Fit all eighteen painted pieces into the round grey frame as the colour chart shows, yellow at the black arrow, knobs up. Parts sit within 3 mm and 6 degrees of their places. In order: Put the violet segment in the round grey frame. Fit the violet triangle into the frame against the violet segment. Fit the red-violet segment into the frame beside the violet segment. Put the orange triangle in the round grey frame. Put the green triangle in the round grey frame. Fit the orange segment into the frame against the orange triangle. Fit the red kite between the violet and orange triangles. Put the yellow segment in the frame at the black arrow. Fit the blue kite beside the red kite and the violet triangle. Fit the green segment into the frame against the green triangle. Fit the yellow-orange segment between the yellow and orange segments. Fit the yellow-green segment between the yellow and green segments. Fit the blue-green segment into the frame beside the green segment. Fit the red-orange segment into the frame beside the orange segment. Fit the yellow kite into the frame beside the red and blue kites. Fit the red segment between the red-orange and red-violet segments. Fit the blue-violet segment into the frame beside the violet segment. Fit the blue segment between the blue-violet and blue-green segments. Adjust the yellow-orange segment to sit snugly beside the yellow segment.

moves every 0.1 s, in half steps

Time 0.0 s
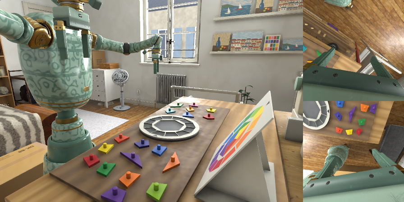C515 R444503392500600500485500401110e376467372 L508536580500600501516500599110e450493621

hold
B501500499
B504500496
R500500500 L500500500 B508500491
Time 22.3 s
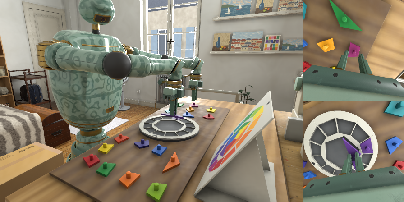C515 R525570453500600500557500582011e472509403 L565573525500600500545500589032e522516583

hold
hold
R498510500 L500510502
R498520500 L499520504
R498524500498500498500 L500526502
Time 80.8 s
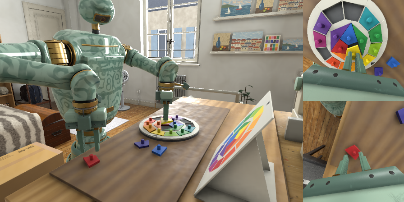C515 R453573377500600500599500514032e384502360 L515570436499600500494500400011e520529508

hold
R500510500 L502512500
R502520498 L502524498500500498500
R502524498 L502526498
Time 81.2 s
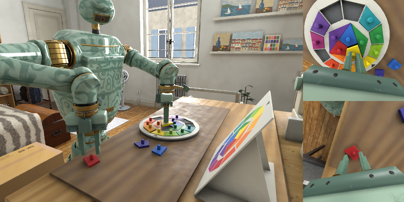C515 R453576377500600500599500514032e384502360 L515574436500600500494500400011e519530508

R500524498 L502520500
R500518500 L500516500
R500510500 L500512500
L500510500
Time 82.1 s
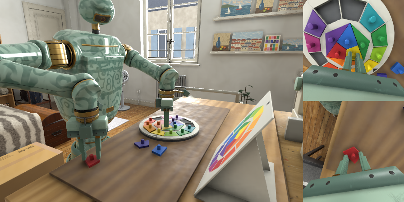C515 R453579376500600500599500514032e386503359 L515578436500600500494500400011e518534508

hold
hold
hold
R498492500 L498490500
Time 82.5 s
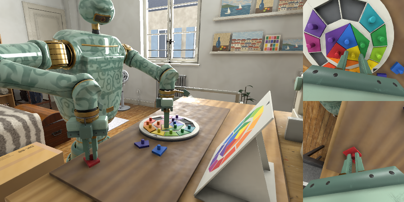C515 R453579377500600500599500514011e386503359 L515578436500600500494500400032e518534508

R498480500 L498474502
R502466502 L499454504
R503452507500502500500 L503436507
R514452525500512500500 L512436524
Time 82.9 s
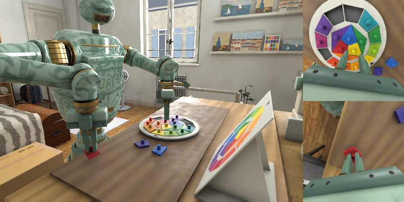C515 R454571377501600500599499513011e384502360 L516567437500600500494500400032e520527508

R530460550500528500500e546474492 L525446553
R549474580500544502500e585466489 L542466585
R565486603500558500500e619470495 L557484612
R575496619502566500500e645470507 L565496627
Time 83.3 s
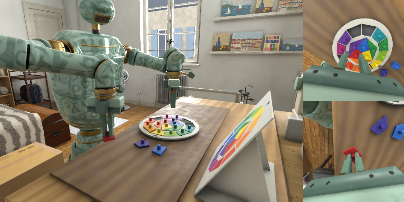C515 R465567395500600499597500477011e401496358 L526561456501600499494499400032e529523524

R576498623502570498500e654464525 L564500633
R575500625500570498500 L564502635
R575500625500570498500 L566502633e497508623
R577500625502570498500 L566502633e485510617
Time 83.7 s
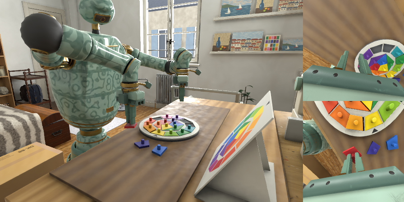C515 R481567422499600499573500432011e435488367 L540561484500600499494499400032e531524551

R577498625502570498500 L566502633
R575498625502570498500 L561500625
R577498625503570496500 L554500611
R573500616503566496500 L540500582
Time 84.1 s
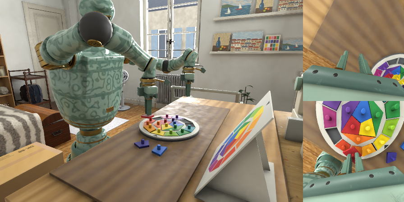C515 R498567448499600499530499405011e461483389 L553561509500600499494499400032e526524572

R563504603502558498500 L524500549
R548508575502544498500 L509500520
R529510544503526496500 L503498507
R513512519502512498500
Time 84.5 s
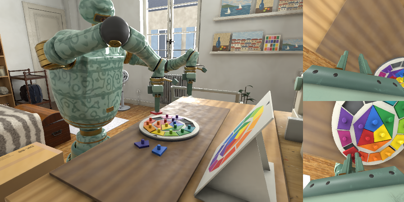C515 R506569462500600500503500400011e471483405 L555561513500600500494500400032e524523576

R505510507
R502506502
hold
R498500498
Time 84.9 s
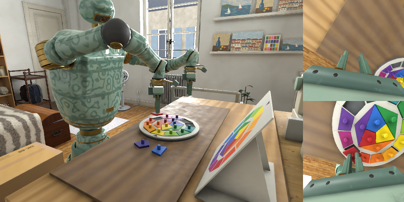C515 R507570462500600500502500400011e472485406 L555561513500600500494500400032e524523576

hold
hold
hold
R500510502
R500520502498500498500
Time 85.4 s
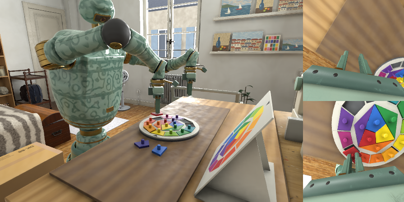C515 R507571462499600500502500400011e472485406 L555561513500600500494500400032e524523576

R500522502
R498520502
R498516502
R498512500
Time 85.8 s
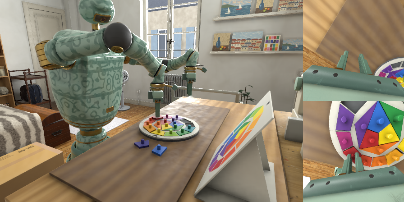C515 R507576462500600499502499400011e473488407 L555561513500600500494500400032e524523576

R500510500
R500508500
hold
hold
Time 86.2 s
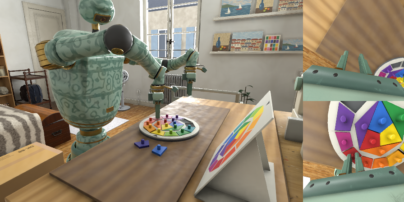C515 R507577462500600499502499400011e473489407 L555561513500600500494500400032e524523576

R498500500500500500521
hold
hold
hold
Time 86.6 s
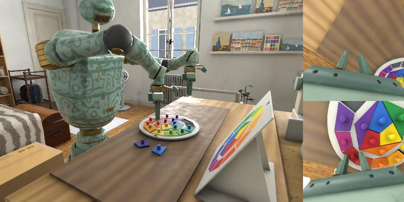C515 R507578462500600499502499400032e473489407 L555561513500600500494500400032e524523576

R500496502
R500490502
R498482500
R499474496
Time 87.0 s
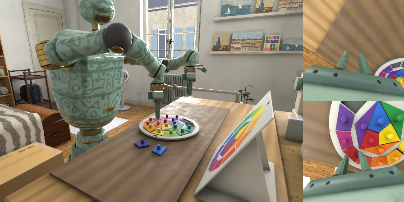C515 R506575462500600499502499400032e473488407 L555561513500600500494500400032e524523576

R496468487500496500500
R490470464500486500500
R485476436500474500500
R478486405500462500500
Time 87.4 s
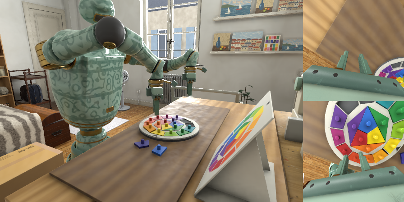C515 R504569452501600500516500401032e468485399 L555561513500600500494500400032e524523576

R473496386500452500500
R469502377500448502500
R467502374500448502500
R468500372498448502500
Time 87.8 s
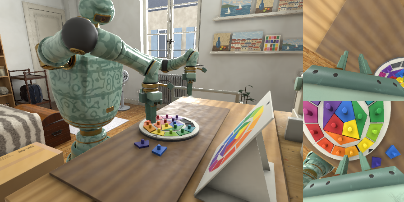C515 R498569426501600501552500414032e453488379 L555561513500600500494500400032e524523576

R469500375498450502500
R473504388500454502500
R476508404500462502500
R485510436498476500500
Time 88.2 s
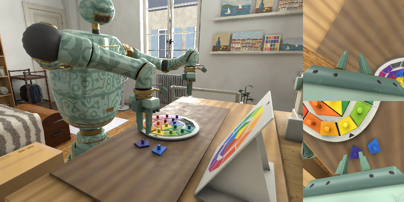C515 R493570404500600501575501434032e435493366 L555561513500600500494500400032e524523576

R491512468498488500500
R498512489
R498510498
hold
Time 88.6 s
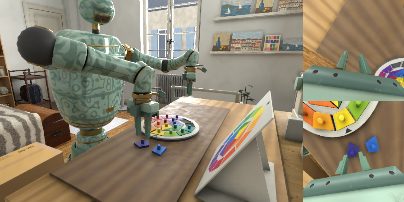C515 R492573401500600500577500437032e433496365 L555561513500600500494500400032e524523576

hold
R500498500500498500500
hold
hold
hold
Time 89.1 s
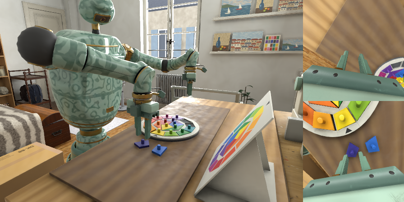C515 R492573401500600500578500437032e433496365 L555561513500600500494500400032e524523576

R497510504
R497520506
R497526504
R499524504
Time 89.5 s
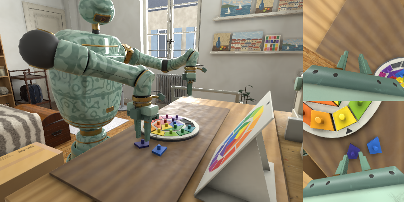C515 R492576402500600500578500437032e434498365 L555561513500600500494500400032e524523576

R500518502
R500510500
hold
R498500502
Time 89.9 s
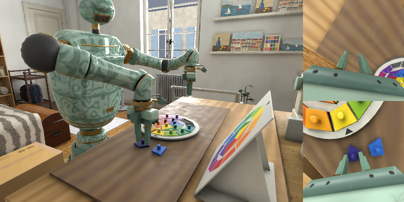C515 R492579402500600500578500437032e434499365 L555561513500600500494500400032e524523576

hold
hold
R500498500500500500468
hold
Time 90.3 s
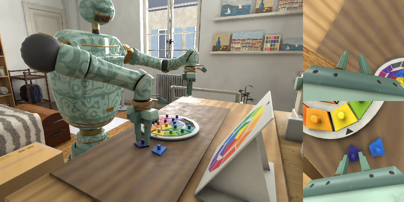C515 R492579402500600500578500437017e434499365 L555561513500600500494500400032e524523576

hold
hold
R498498500
R498488500
R500474502
